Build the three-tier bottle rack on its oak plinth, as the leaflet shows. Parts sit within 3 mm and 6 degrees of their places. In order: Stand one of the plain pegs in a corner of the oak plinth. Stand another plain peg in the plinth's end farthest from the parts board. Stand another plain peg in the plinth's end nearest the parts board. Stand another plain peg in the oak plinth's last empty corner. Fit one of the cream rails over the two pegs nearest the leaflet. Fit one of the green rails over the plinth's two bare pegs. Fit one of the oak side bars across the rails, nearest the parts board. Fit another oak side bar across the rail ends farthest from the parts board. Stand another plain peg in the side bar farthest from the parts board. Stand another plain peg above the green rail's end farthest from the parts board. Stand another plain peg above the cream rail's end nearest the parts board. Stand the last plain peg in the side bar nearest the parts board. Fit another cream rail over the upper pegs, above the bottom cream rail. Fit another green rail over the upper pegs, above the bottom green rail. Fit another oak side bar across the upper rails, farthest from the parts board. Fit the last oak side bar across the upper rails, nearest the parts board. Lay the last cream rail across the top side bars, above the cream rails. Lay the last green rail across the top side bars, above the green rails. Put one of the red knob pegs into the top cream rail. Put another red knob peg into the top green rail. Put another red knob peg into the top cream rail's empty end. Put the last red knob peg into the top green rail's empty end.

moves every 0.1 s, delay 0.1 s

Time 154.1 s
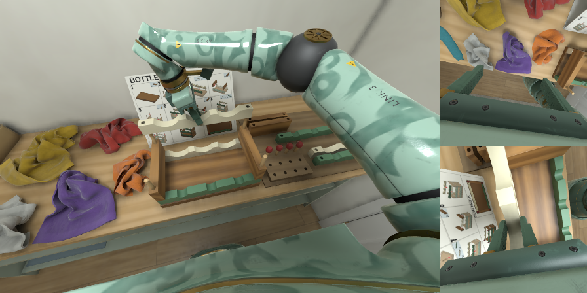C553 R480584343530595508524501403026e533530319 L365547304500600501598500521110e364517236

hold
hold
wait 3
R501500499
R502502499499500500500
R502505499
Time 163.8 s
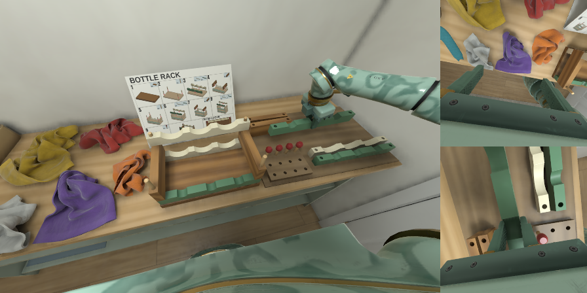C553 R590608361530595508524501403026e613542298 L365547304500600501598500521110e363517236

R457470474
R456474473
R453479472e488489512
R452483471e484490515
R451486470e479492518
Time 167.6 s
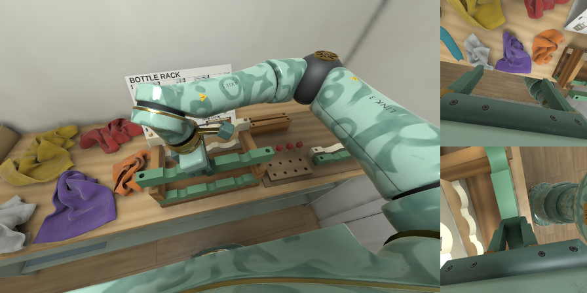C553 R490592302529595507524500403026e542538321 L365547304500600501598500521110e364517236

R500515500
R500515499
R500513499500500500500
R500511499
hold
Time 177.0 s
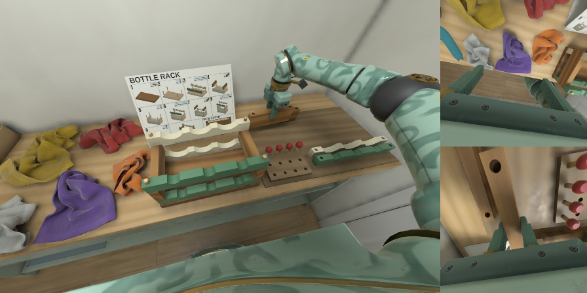C553 R549606376502600500530499405026e588546315 L364547304500600501598500521110e363517236

R463461500500488500500
R461461500500487500500
R460463500500487500500
R458463499500486500500
R458465496500485500500
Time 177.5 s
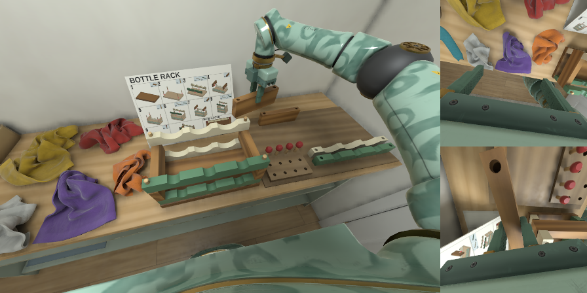C553 R529586377502600500551499414026e575535320 L365547304500600501598500521110e363517236

R457471489500484500500
R457479480500483501500
R458487472500482501500
R459493466501482500500
R459496464500482500500
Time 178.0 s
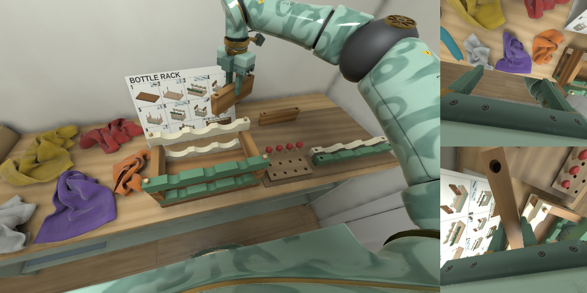C553 R506575368502600501575499434026e561527322 L365547304500600501598500521110e364517236

R460496463500482501500
R460496464500482501500
R460496464500482500500
R459496463499482500500
R459497463499482500500
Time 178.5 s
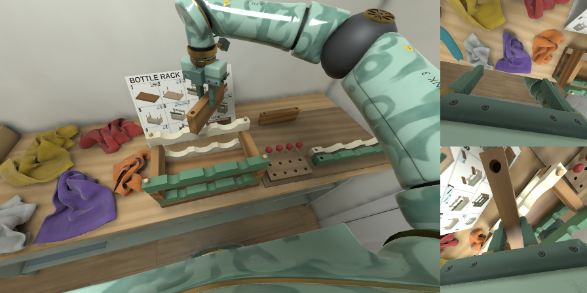C553 R484574349502600501593499462026e552525321 L365547304500600501598500521110e363517236

R460497463500482501500
R460496463500482501500
R460496464500482500500
R459496464500482500500
R460497464500482501500
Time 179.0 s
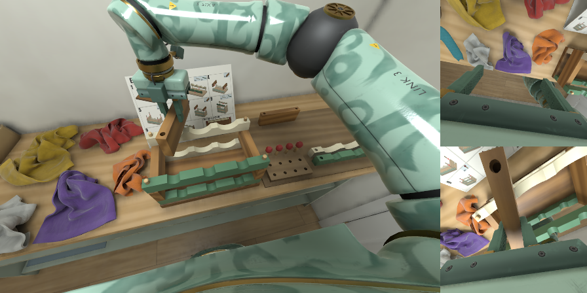C553 R463573330502600501600498495026e535523318 L365547304500600501598500521110e364517236

R461498464500482501500
R466501469500485501500
R472505475500488501500
R484509485500492500500e485509493
R494511494
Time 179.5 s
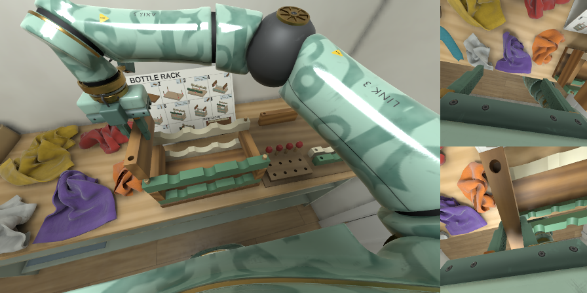C553 R445574314501600502597499523026e517522311 L365547304500600501598500521110e364517236

R499508499
hold
hold
hold
hold
hold
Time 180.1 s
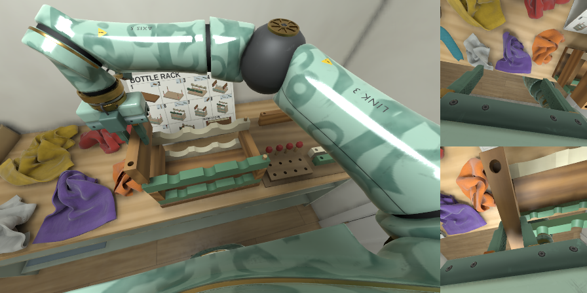C553 R444577313501600502597498524026e515525310 L365547304500600501598500521110e364517236

hold
R502499498500500501500
R503501497501500501500
R502504497
R501507499
R500509499
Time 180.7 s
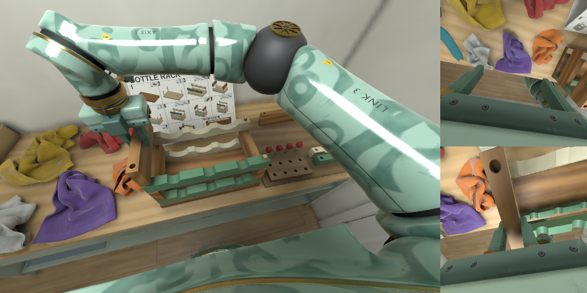C553 R444578313500600502597499524026e516526311 L365547304500600501598500521110e364517236

R501509499
R501505499
R501501500
hold
hold
hold
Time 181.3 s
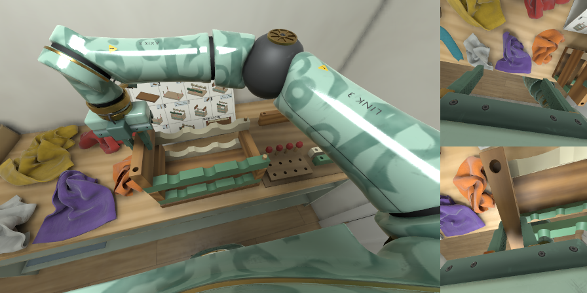C553 R445582313500600502597499524026e516528311 L365547304500600501598500521110e364517236

R500501499500500500516
hold
hold
R501499500
R501495500
R501487500
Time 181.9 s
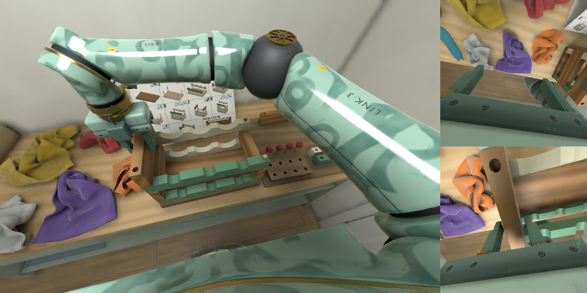C553 R445582312500600502597499524042e516528311 L365547304500600501598500521110e364517236

R500476500
R500464500
R500459499
R501460499
R501468499
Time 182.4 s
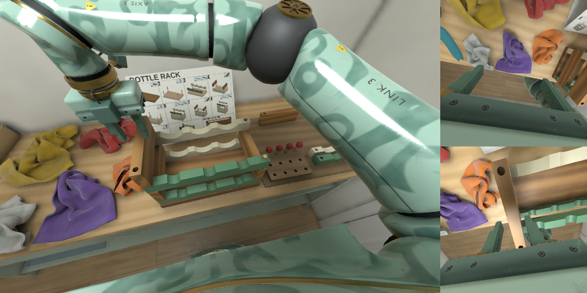C553 R444568313500600502597499524042e516519309 L365547304500600501598500521110e364517236

R500477499
R500486499
hold
hold
hold
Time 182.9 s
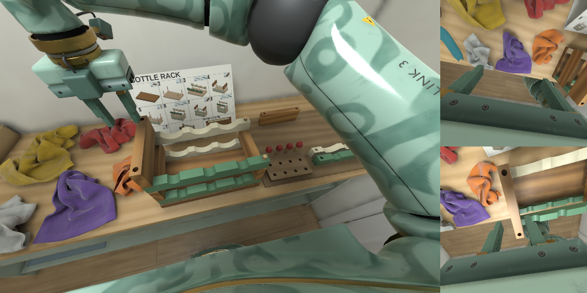C553 R445557312500600502597499524042e516512307 L365547304500600501598500521110e364517236

hold
hold
R500505500e500502500 L500505500e499506501
R500514501499499500500e500506501 L500514501e498515502
R500522501e501510503 L500522501e497522502
R500524501500500500500e501511503 L500524501e497523501
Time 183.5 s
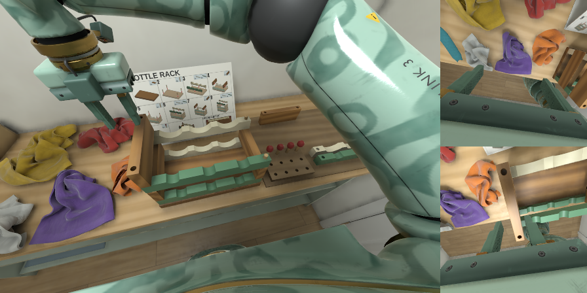C553 R445558312500600501597499524042e516510306 L365548303500600501598500521110e363516235

R501521499e501511503 L500522499e497523501
R501515498e501510502 L500515498e498522502
R501506498e501502499 L501506498e498513501
L501500498
R501498498501500500500
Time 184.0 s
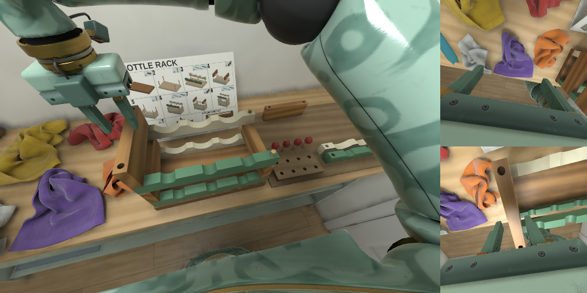C553 R446556307500600502597499524042e517505303 L366547299500600501598500521110e363518231

hold
R500501500
hold
R505497503500502500500
R512493507501504500496
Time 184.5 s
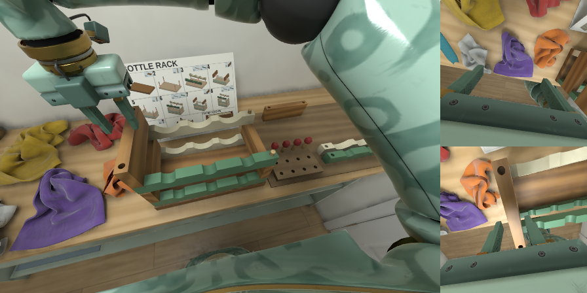C553 R446557308500600502597499524042e517505303 L366547299500600501598500521110e363518231

R524495516501509500500
R536499525502513501500
R544504530503516500506
R546507531503516500500
R546509531503517499500
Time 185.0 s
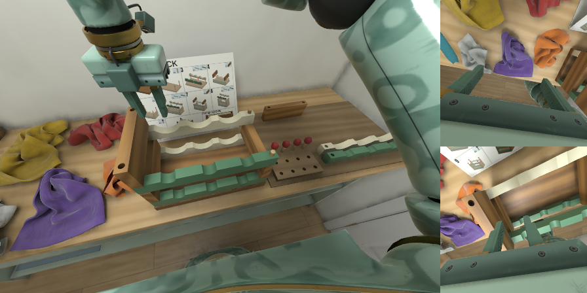C553 R462557319500600506600500503038e531503309 L366547299500600501598500521110e363518231

R546509532503517499500
R547510532503517499500
R547510531503516499500
R547510531503517498500
R547510531503517498500
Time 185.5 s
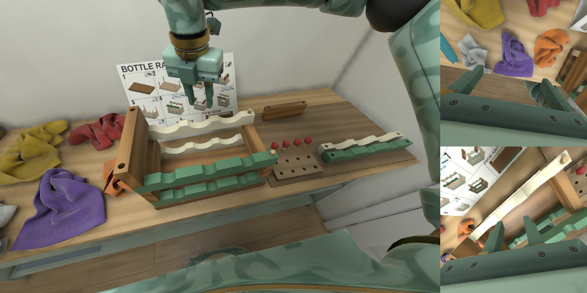C553 R487562336503599511596500473038e553505314 L366547299500600501598500521110e363518231

R547510531503517498500
R547510531503517498500
R547510531503517498500
R547511531503516497500
R546513531503516497500
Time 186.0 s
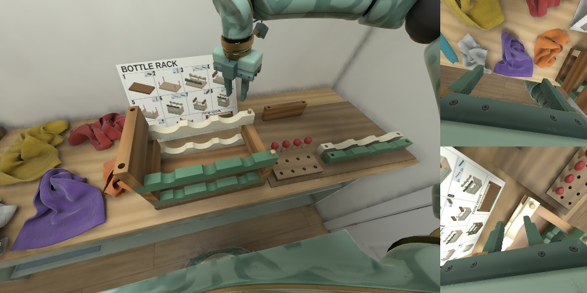C553 R509567351509599513585500447038e570509315 L366547299500600501598500521110e363518231

R545515530503516498500
R545518529503516498500
R545520528502516497500
R544521528502516497500
R544520528502516497500
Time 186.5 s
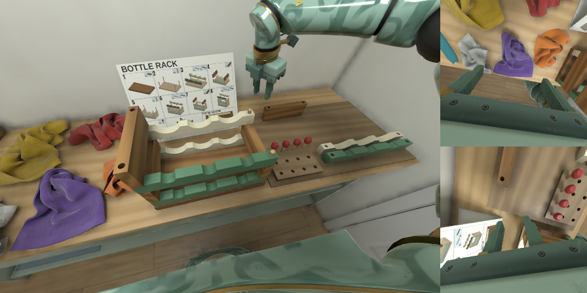C553 R536577368518598513563499422038e580515314 L366547299500600501598500521110e363518231

R544521528502516497500
R544521528502515497500
R544521528502515497500
R542521527502515497500
R539520525502514497500
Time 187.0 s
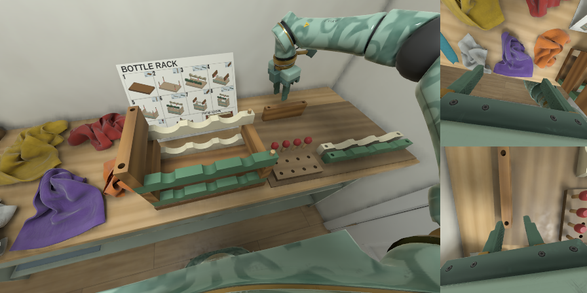C553 R560588383526596509538499408038e581523316 L366547299500600501598500521110e363518231

R533518521502512498500
R522516514501508498500
R511515508501504499500
R504509503
R500503501
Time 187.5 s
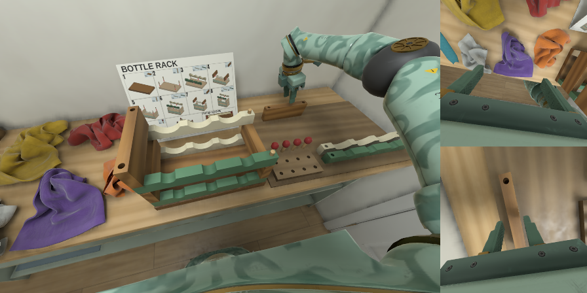C553 R573597391530595506523499403038e575533319 L366547299500600501598500521110e363518231

R499500500500500500500
hold
R500499500
hold
hold
hold
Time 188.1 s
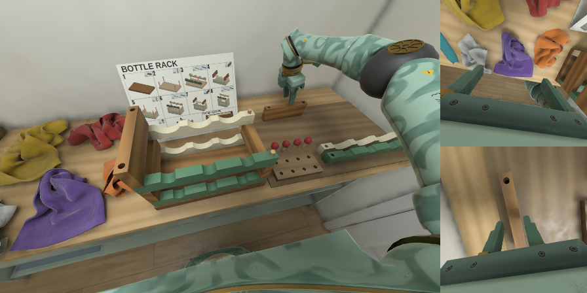C553 R573598391530595506523499403038e575533319 L366547299500600501598500521110e363518231

R500507499501501500500
R501515498
R501521498
R501524499
R500521500
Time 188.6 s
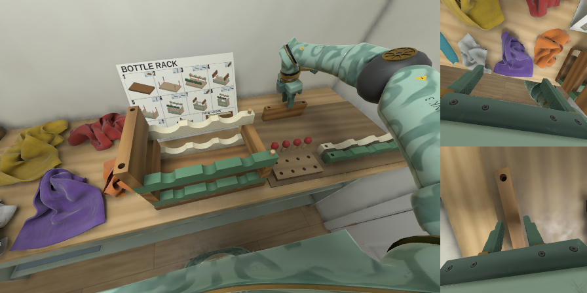C553 R573605391530595507522500402038e575536319 L366547299500600501598500521110e363518231

R500515499
R500508499
hold
hold
R500499499500500500462
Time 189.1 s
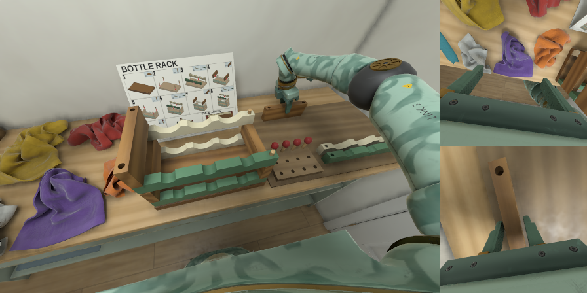C553 R573610391530595507522500402038e574541319 L366547299500600501598500521110e363518231

hold
hold
hold
R501498500
R501494500
R500487500
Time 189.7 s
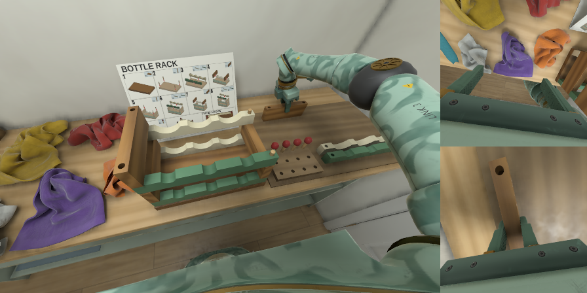C553 R573610391530595507522500402026e574540319 L366547299500600501598500521110e363518231

R500480500
R499477499
R499480499
R500486499
R500493500
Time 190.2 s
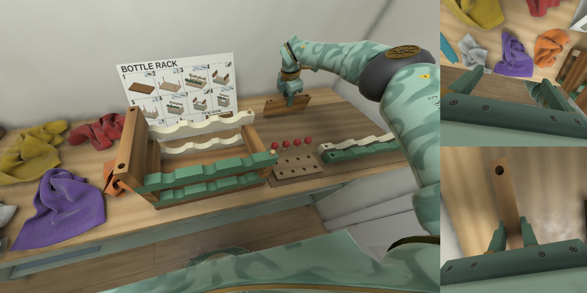C553 R573601391530595507522500402026e576535319 L366547299500600501598500521110e363518231

R500497500
hold
hold
R498492496500497500500
R494485492500494500500
R489480484500489500500
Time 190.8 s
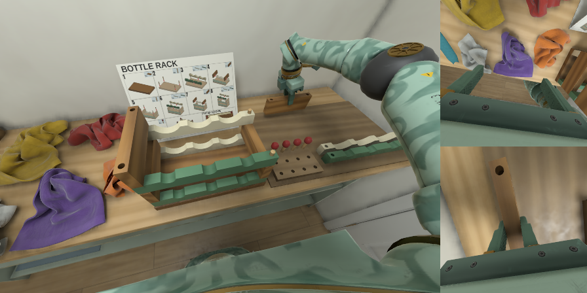C553 R573599390530595507523500403026e576534319 L366547299500600501598500521110e363518231

R484480478500485500500
R482480474500482500500
R481480473500481500500
R480479473499481500500
R480479473499481500500
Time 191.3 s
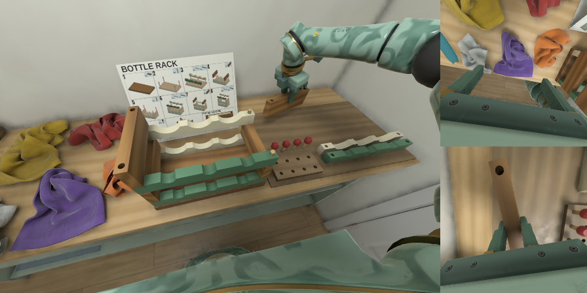C553 R564590380527595516549500413026e589524313 L366547299500600501598500521110e363518231

R480479473499480500500
R480479472499480500500
R480479472499481500500
R480479473499481501500e508484489
R479480473499480501500e507486490
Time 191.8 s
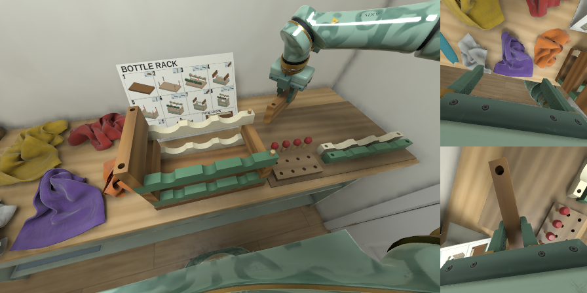C553 R554580365520595523577499436026e597516307 L366547299500600501598500521110e363518231

R479480472500480500500
R480479472500481500500
R480479472499481500500
R479479472499480500500
R479479473500480500500
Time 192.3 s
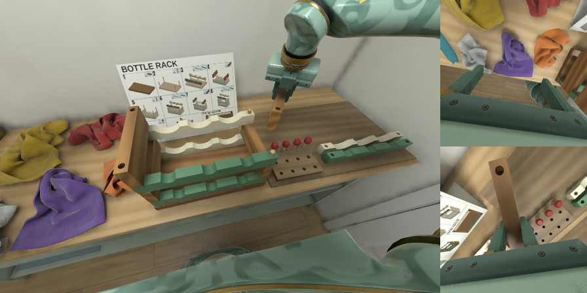C553 R543570351511595528594499467026e600510302 L366547299500600501598500521110e363518231

R479480472500481500500
R479480472500481500500
R479484472499480500500
R479488472499480500500
R481495475500483500500
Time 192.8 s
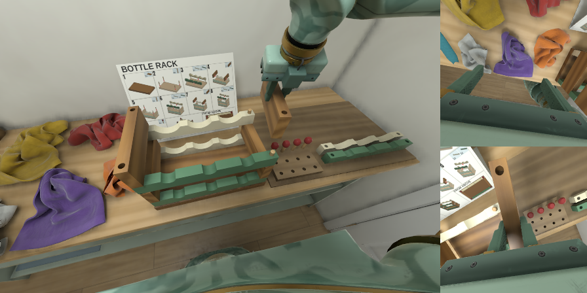C553 R532560337501595530600499502026e600505299 L366547299500600501598500521110e363518231

R485502479500486500500
R490509486499491500500
R495512494499495500500
R499509498
hold
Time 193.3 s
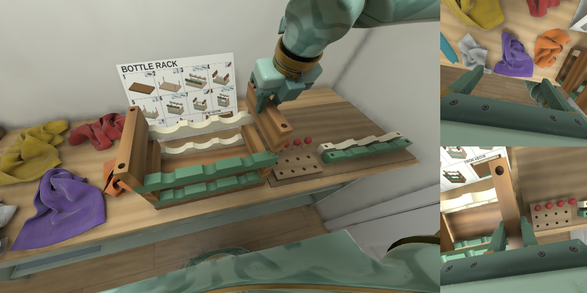C553 R525562328495596529597498524026e599506300 L366547299500600501598500521110e363518231

R500499499
hold
hold
hold
hold
R501499498501500501500
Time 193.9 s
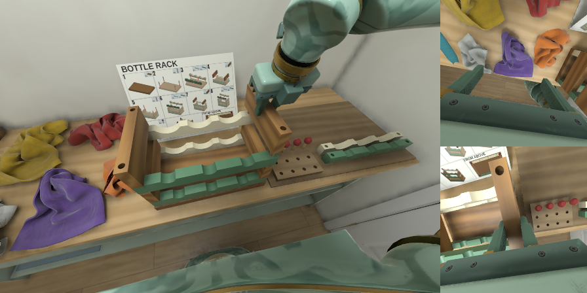C553 R525563328494596528597498524026e599506301 L366547299500600501598500521110e363518231

R501500498
R501502498500501501500
R501503498500501501500
R500504498
R500506498
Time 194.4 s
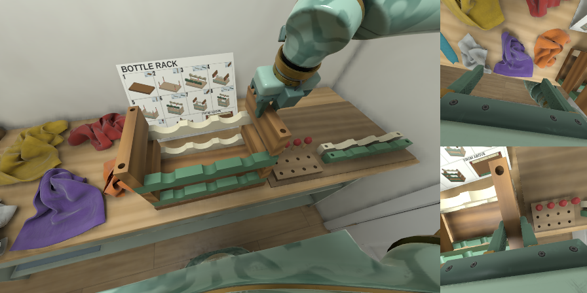C553 R525565327493595529597500523026e600507300 L366547299500600501598500521110e363518231

R500508499
R500510499e501502501
hold
hold
R500500499
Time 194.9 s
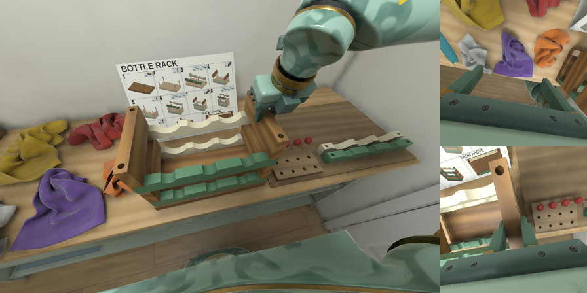C553 R525568327493595529597500523026e600508301 L366547299500600501598500521110e363518231

hold
hold
R500500500500500500516
hold
hold
hold
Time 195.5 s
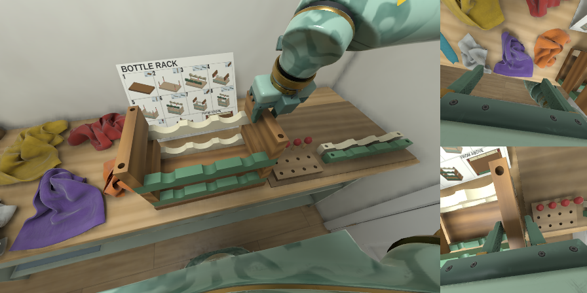C553 R525568327493595529597499523042e600508301 L366547299500600501598500521110e363518231

R501496499
R501488499
R500482500
R500482500
R500487500
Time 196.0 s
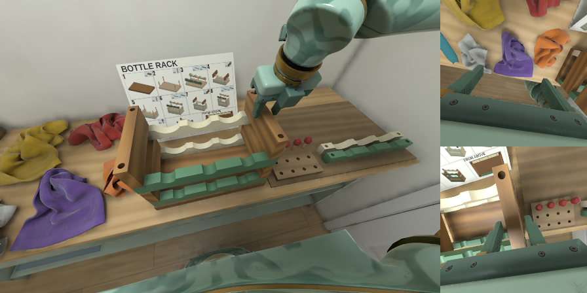C553 R525563327493595529597500523042e600506300 L366547299500600501598500521110e363518231

hold
hold
R500500499
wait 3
R500495499e501499500 L500496499e500496499
R500489499e502498500 L500489499e501489498
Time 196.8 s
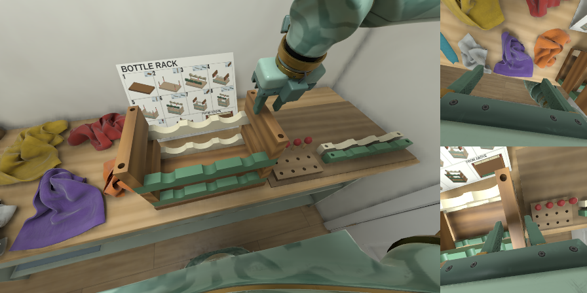C553 R525561327493595529597500523042e600505299 L366547299500600501598500521110e363518231

R501483499e502494500 L501482498e502483498
R501477499e501490499 L501477498501500500500e503478498
R500476499e501488498 L501476499e503478499
R500481499e500489498 L500480500e502480500
R500484500e501488498 L500483500e502482500
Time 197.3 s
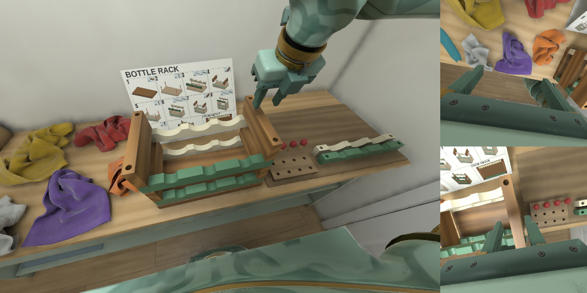C553 R525558329493595529597500523042e599507301 L365545301500600502598499521110e364515233

R500483500501500501500e501487498 L500484500e502482499
R500481499e500485498 L500481499e502480499
R500479499500500500500e500483498 L501479499e502477499
R500477500e499482498 L500477499e503476500
R500480500e499483498 L500480500e503478500
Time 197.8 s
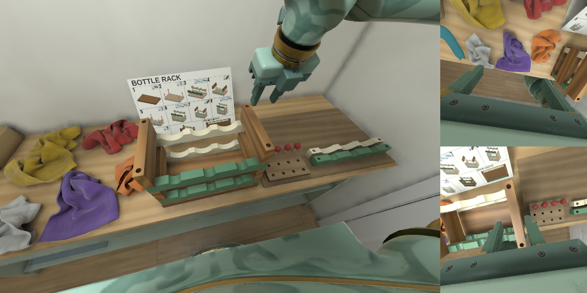C553 R524559333493595530597500523042e599511305 L364545305500600502598499521110e364516237

R500481500e500484498 L500481500e502479500
R500480499e500483498 L500480500e502478500
R500479499e500483498 L501479500500500500500e503477500
R500480500e499485499 L500480500e502479501
R500480501e499485499 L500480500e502479500
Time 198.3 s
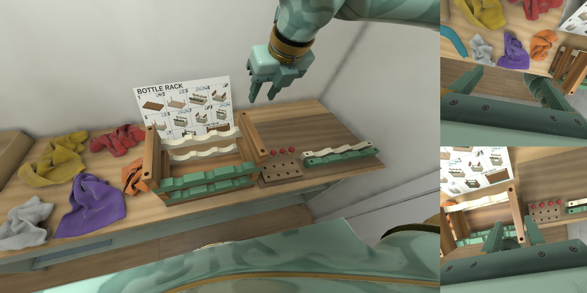C553 R523559336493595530597500523042e597513307 L364545308500600501598499521110e365515240

R500482501e500486499 L500482500e502480500
R500488499e500490500 L500487500e501484500
R500494499499500500500e500496501 Le500490500
L500499500500500500500
R500500501
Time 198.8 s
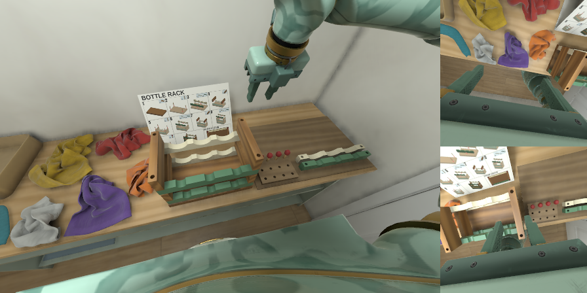C553 R523561339493595529597500523042e597516309 L363547311500600501598499521110e365515242

L500499500
hold
R501499499
R506500500500502500500
R513501502500505500491
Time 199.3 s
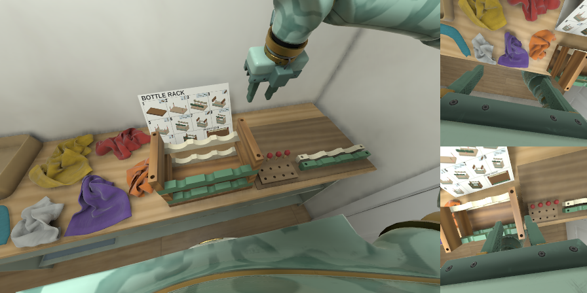C553 R523561339493595529597500523042e597516309 L363547311500600501598500521110e365515242

R524510504501510500500
R535521506501514500500
R542528508500516500500
R545530508500517500500
R545531508500518500500
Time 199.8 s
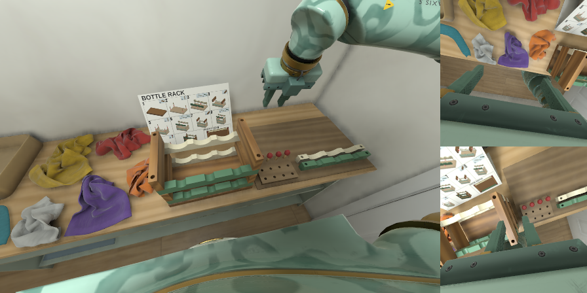C553 R537569342498595530600500504033e606522304 L363547311500600501598499521110e365515242

R545531508500518500500
R546531508500518499500
R545531508500518499500
R545531508500518499500
R545531507501518500500
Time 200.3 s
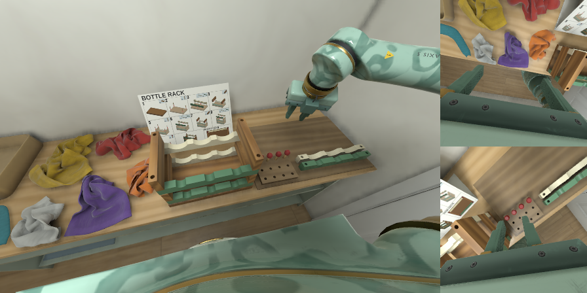C553 R561586346508595529596500472033e618532293 L363547311500600501598499521110e365515242

R545531507501518500500
R545531507500518500500
R545531508500518499500e507504489
R544531508501518499500
R544531507501518500500
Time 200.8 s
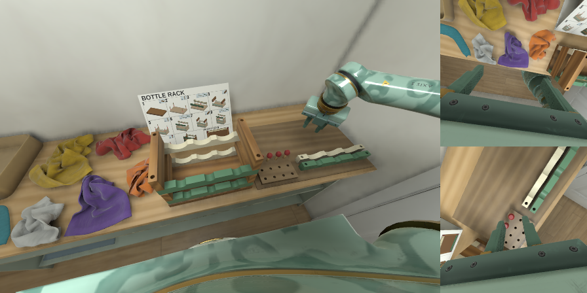C553 R585603350517596524581500442033e623538285 L363547311500600501598499521110e365515242

R544531507500517500500
R544531507500517500500
R544531507500518500500
R544531507501518500500
R543531508501518500500
